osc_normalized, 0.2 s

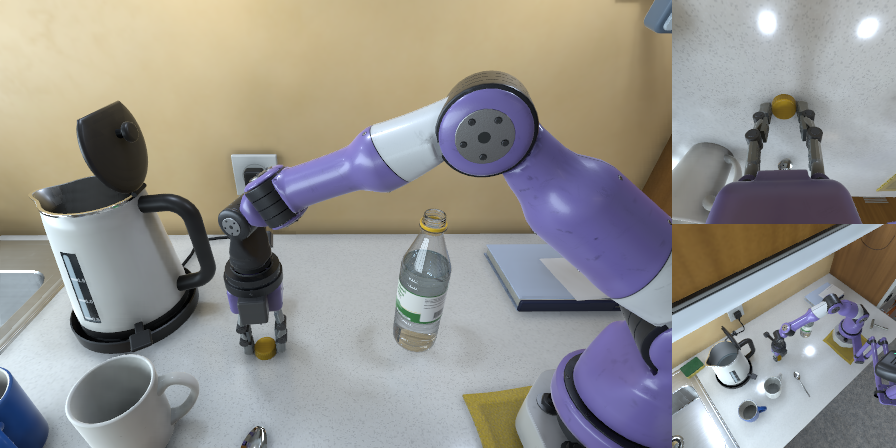R 364 174 19, 0 0 -100, -64 -77 0, 30. Camera 63 337 427, 59 -60 -54, -71 -70 0

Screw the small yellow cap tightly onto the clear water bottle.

[-0.004, -0.004, 0.087, 0.000, 0.000, 0.000, 0.49]
